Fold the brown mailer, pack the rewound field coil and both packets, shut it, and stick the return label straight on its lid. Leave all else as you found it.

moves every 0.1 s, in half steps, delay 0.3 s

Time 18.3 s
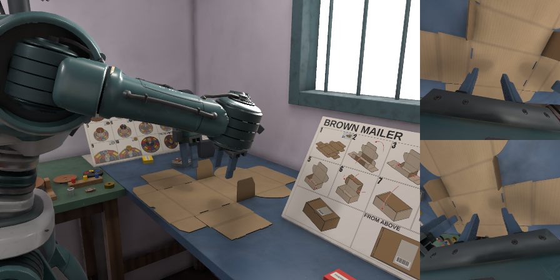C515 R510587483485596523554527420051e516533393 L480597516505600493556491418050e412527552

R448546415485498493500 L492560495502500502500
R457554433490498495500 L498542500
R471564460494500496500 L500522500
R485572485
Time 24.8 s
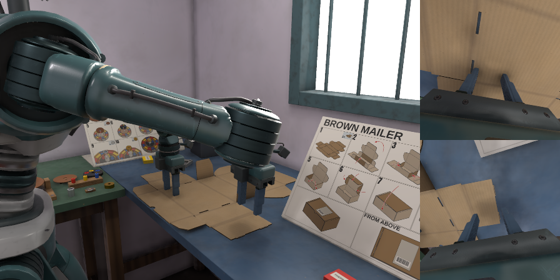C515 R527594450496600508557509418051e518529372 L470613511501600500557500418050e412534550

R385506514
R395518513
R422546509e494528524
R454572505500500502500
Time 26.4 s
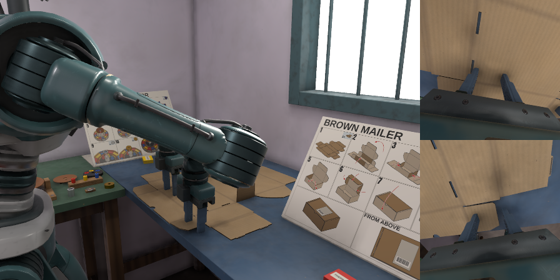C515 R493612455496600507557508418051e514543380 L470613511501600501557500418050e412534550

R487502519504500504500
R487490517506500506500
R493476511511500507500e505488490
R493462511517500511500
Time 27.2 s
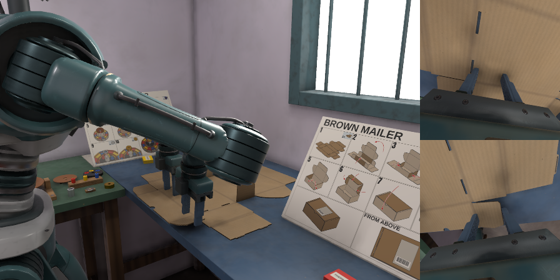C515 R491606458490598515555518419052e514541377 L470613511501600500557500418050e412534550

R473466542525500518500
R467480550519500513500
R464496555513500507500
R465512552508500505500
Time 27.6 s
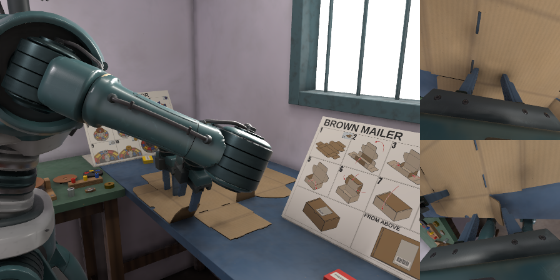C515 R486597465476591534551541425051e514542372 L470613511501600500557500418050e412534550

R469522548506500506500
R474532538506500506500e488522529
R482536527506500504500e487520517
R489536517504500502500e487520511
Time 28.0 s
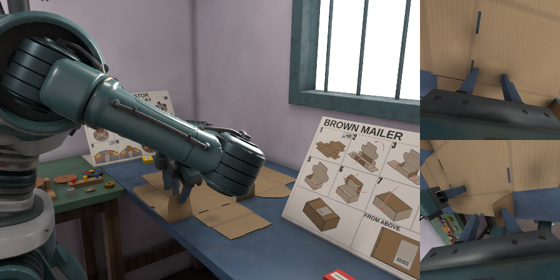C515 R479599476472587540549549428051e511547380 L470613511501600500557500418050e412534550

R495532508504500502500e490516505
R496522504
R500506502500500500500
R504468500494500498500
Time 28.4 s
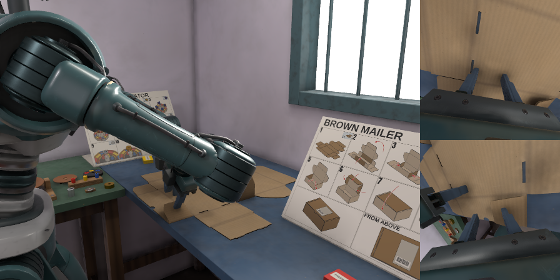C515 R476606480470585544548553430051e509551383 L470613511501600500557500418050e412534550

R508430497490500495500
R514414495487500491500
R525424488487500491500
R550450473483500489500
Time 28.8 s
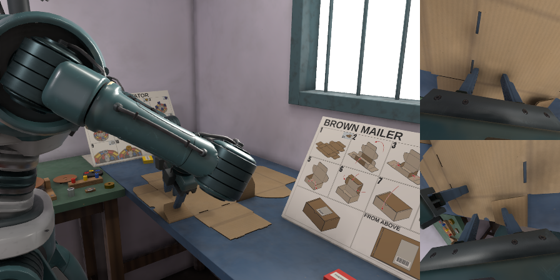C515 R476600480472587541549549428051e511547385 L470613511501600500557500418050e412534550

R575476457481500487500
R591496446479500485500
R598508441479500485500e514464469
R600520441481500487500e510472469
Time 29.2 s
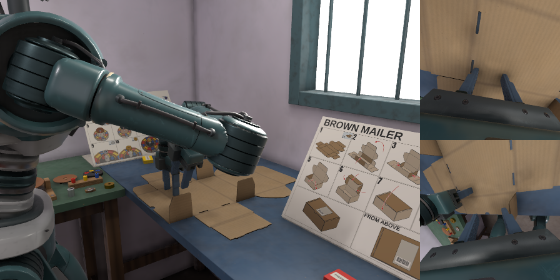C515 R486588474480593530553536423051e515538385 L470613511501600500557500418050e412534550

R601530445483500489500e506484470
R599536445485500491500e502492474
R597538447485500491500
R587544452487500493500
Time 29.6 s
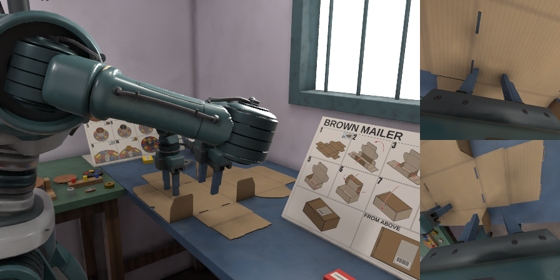C515 R507591462489598517555520419051e518532378 L470613511501600500557500418050e412534550

R572552461491500493500
R544562475494500494500
R521568489
R506560498
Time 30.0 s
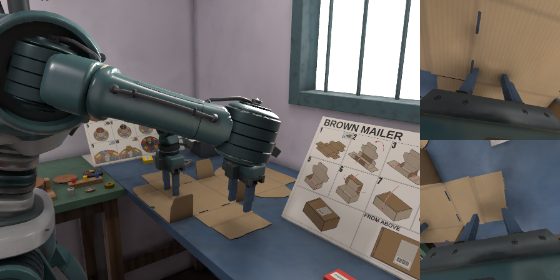C515 R526600452494599508556510418051e517533374 L470613511501600500557500418050e412534550

R500542502
R500522502
hold
hold
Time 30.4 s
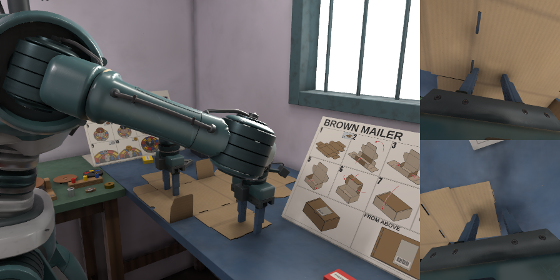C515 R528612450495600507556508418051e516538375 L470613511501600500557500418050e412534550

R495508508
R491506513
R487504519
R484500523
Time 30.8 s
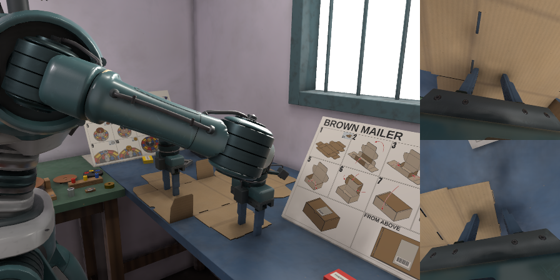C515 R528612450496600506556507417052e516538376 L470613511501600501557500418050e412534550

R487488517506500506500e504492500
R493472509511500507500
R493460511515500509500
R489458515517500511500
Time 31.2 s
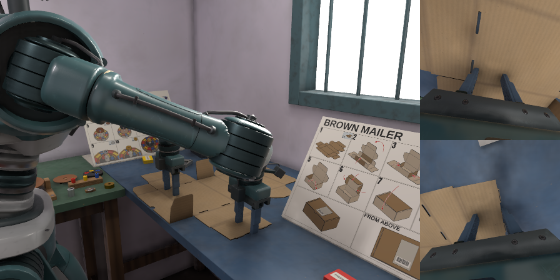C515 R527612453495600507556508417052e516538377 L470613511501600500557500418050e412534550

R485454521519498513500
R480450529521498515500
R471450542521500515500
R465454550517500513500
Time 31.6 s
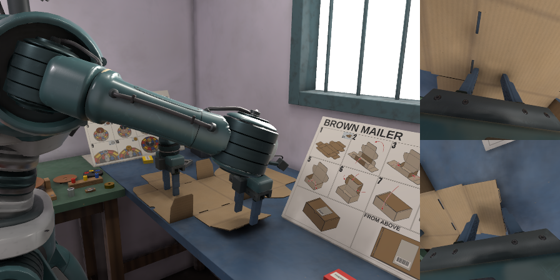C515 R525603454489598517555520419052e516535373 L470613511501600501557500418050e412534550

R462460559513500509500
R458466565509500507500
R455472569506500504500e501494550
R458476565
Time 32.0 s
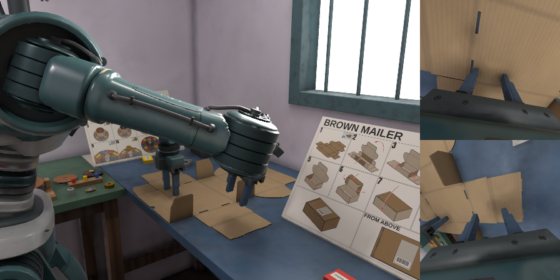C515 R518593464481594528553534422051e517535375 L470613511501600500557500418050e412534550

R469486548
R484490525
R507476489496500498500
R526458462492500495500
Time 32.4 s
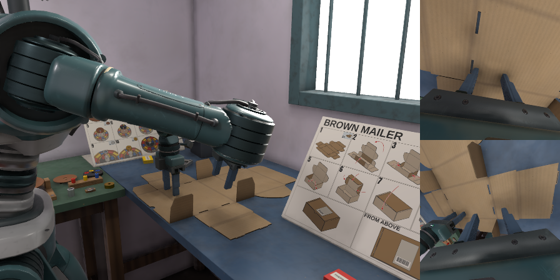C515 R510588477479593531552537423051e517534385 L470613511501600500557500418050e412534550

R522458462485500491500
R499476480481500489500 L496504500
R466514506479500487500 L482476507498500500500
R442548528479500485500 L461448519496500500500
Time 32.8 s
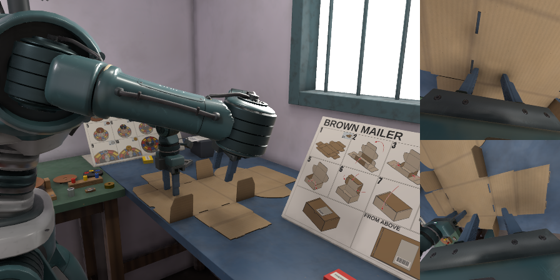C515 R512581472483595525553531421051e518530383 L470613511501600501557500418050e412534550

R428566537479498485500 L434440537496500496500
R428570539481500487500e472518588 L411456546494500494500
R436574534483500489500 L407476548492502497500
R450574527487500491500 L419496542492502497500
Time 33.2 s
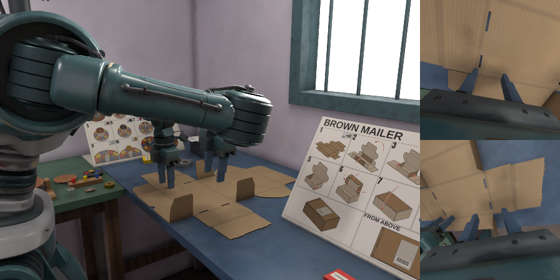C515 R502589476493599510556512418051e516530396 L462605515502600498557498418050e401529554

R471572514492500495500 L448528526
R488568505 L475556510
R498554500 L494562500
R500538502 L502550498
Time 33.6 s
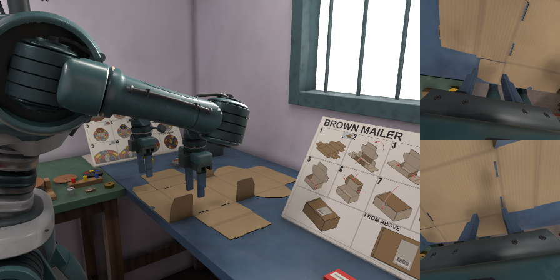C515 R491604482500600500556500417051e509536410 L446604523505600493556492417050e380522555

R498518500 L500528498
hold
R498508500500500500500
hold
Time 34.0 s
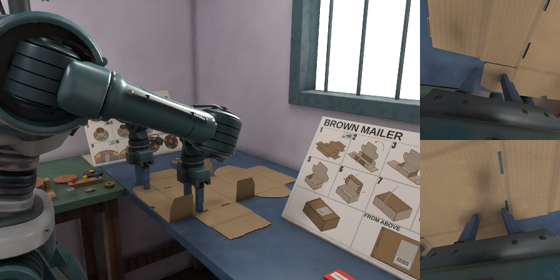C515 R491612482500600500556500417051e506540411 L445613523505600494556492417050e382526555

R498500500 L500502500
R500468500 L500472500
R500430500e520460495 L500436500
R502406500 L500414498
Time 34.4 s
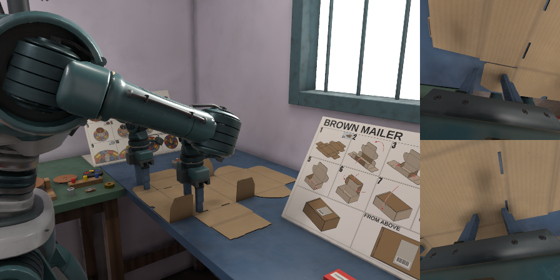C515 R491612482500600500556500417051e507540411 L445613523504600494556493417050e382526555

R506410496 L502412498
R521428483500500502500 L517426491e506478504
R540446465502500502500 L537444481502500502500e539490507
R566472443504500502500 L566466469506500504500
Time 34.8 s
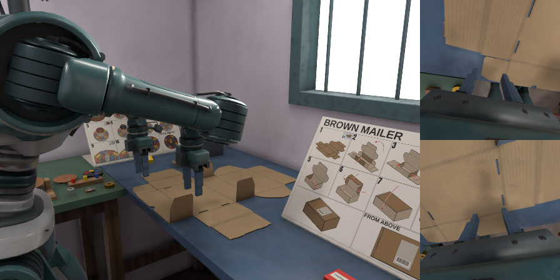C515 R491595482500600500556500417051e511532410 L445597523505600494556492417050e377520555

R585492428504500504500 L588488460508498505500
R595500419504500504500 L591508456506500506500
R593502418504500504500e518488405 L580526461506500506500
R589506422504500504500 L552556474
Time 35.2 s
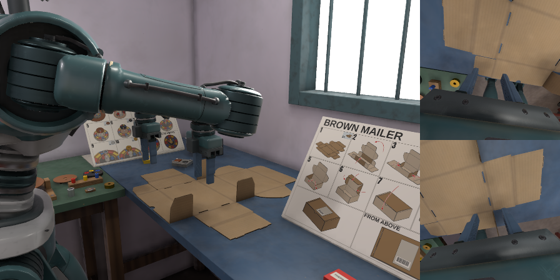C515 R504588471499600503556503417051e517528395 L458589517502600497556496417050e393521556

R581516430504500504500 L525580488
R559544448 L508586497e517532487
R536572468 L500580500
R515588485500498500500 L500562500
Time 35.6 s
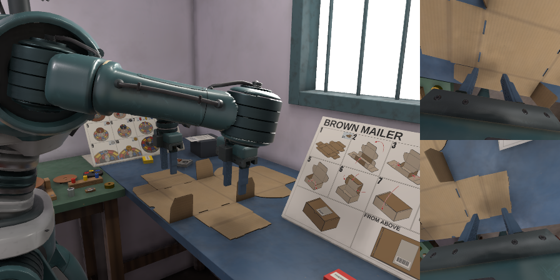C515 R523589455495600507556508418051e519527376 L470600511499600500556500417050e410529552

R504586496 L500542500502500500500
R498570500 L500520500
R498550502
R500528502e499504508
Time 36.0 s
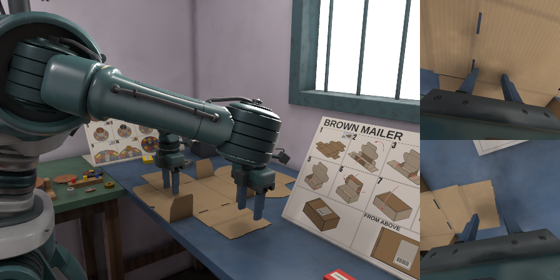C515 R528606450495600507556509418051e517534374 L470613511500600500556500417050e412534550

Re500498502
hold
hold
R496506506
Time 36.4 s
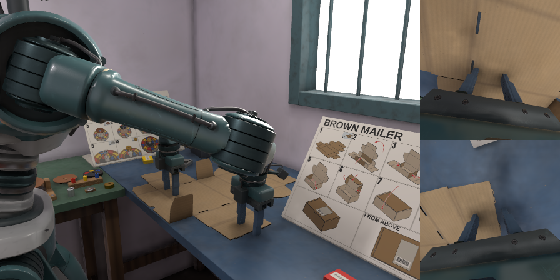C515 R528612450496600507556508418051e516536376 L470613511500600500556500417050e412534550

R493506513
R489504519502500502500
R486500523
R489488517506500506500
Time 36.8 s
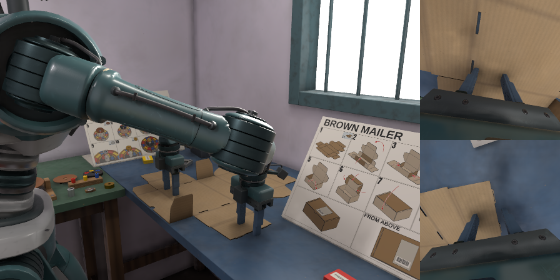C515 R528612450496600506556507417052e516536377 L470613511500600500556500417050e412534550

R495474508509500507500
R493462511513500509500
R491456515517500511500
R485452521519498513500
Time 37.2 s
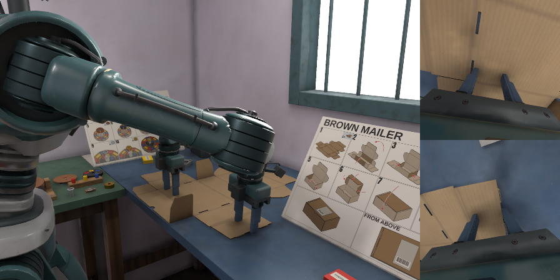C515 R526610453494599509556511418052e516536377 L470613511500600500556500417050e411534550

R480448529521498515500
R473450542521500515500
R464454555519500513500e503494510
R452462567515498511500e504494530
